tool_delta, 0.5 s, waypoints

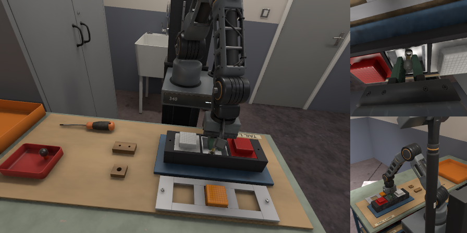R 158 382 400, 0 100 0, -100 0 6, 19. Base. Camera 461, 5 58 81, 100 -8 0

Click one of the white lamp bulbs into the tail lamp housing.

R500500509499501499481
